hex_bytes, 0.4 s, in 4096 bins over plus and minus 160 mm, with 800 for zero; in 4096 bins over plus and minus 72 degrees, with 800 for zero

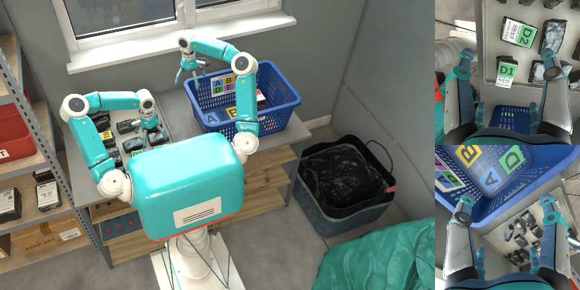R -131 1107 1411, 0 100 0, -87 0 -49, 126, tips 0 -73 123, 72 0 123, 0 72 123, -72 0 123. L -309 1250 1179, -1 100 -1, -96 -1 28, 126, tips 0 73 123, 73 0 123, 0 -73 123, -73 0 123. Base. Camera 1447, 0 75 67, 100 0 0

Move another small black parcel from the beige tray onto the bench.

8008008008008008000008008008008008008008008008008008008006FE68D9B07FD7F3962000800800800800800800800800800800800800800800800
